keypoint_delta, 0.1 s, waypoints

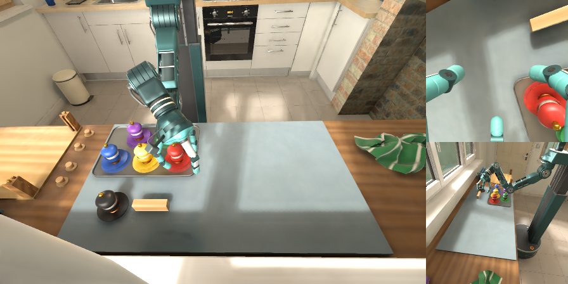R -96 447 326, 15 97 -19, -62 24 74, 89, tips 0 -53 152, 46 26 152, -45 26 152. Base. Camera 628, -3 75 66, 100 4 0

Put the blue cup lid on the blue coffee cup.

R540498534514499506494501500t500500500i501500500m499500500 B500500500
